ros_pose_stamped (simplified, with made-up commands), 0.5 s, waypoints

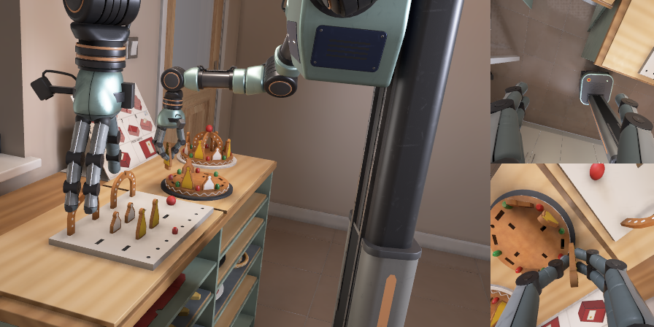R 422 -512 133, 2 -1 -100, 81 58 1, 3, tips 0 -10 145, 12 10 146, -12 11 146. L 387 344 343, 0 0 -100, 0 -100 0, 126, tips 0 75 145, 12 -74 147, -12 -74 147. Base. Camera 207 964 573, -2 -96 -29, -100 -1 10
right_pose: {position: {x: 0.4225, y: -0.5116, z: 0.1327}, orientation: {x: 0.458, y: 0.889, z: 0.001, w: 0.012}}
right_gripper: {position: 0.0031}
right_thumb: {thumb_x: 0.0000, thumb_y: -0.0099, thumb_z: 0.1448}
right_index: {index_x: 0.0115, index_y: 0.0100, index_z: 0.1464}
right_middle: {middle_x: -0.0115, middle_y: 0.0107, middle_z: 0.1463}
left_pose: {position: {x: 0.3870, y: 0.3439, z: 0.3434}, orientation: {x: 1.000, y: 0.000, z: -0.001, w: 0.000}}
left_gripper: {position: 0.1261}
left_thumb: {thumb_x: 0.0000, thumb_y: 0.0751, thumb_z: 0.1454}
left_index: {index_x: 0.0115, index_y: -0.0741, index_z: 0.1465}
left_middle: {middle_x: -0.0115, middle_y: -0.0741, middle_z: 0.1465}
base: {forward: 0.0000, left: 0.0000, turn_left: 0.000}

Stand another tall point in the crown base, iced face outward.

right_pose: {position: {x: 0.4148, y: -0.5673, z: 0.1159}, orientation: {x: 0.705, y: 0.709, z: 0.008, w: 0.015}}
right_gripper: {position: 0.0000}
right_thumb: {thumb_x: 0.0000, thumb_y: 0.0007, thumb_z: 0.1400}
right_index: {index_x: 0.0115, index_y: 0.0015, index_z: 0.1430}
right_middle: {middle_x: -0.0115, middle_y: 0.0025, middle_z: 0.1429}
left_pose: {position: {x: 0.3870, y: 0.3438, z: 0.3434}, orientation: {x: 1.000, y: 0.000, z: -0.001, w: 0.001}}
base: {forward: -0.0001, left: 0.0001, turn_left: 0.000}
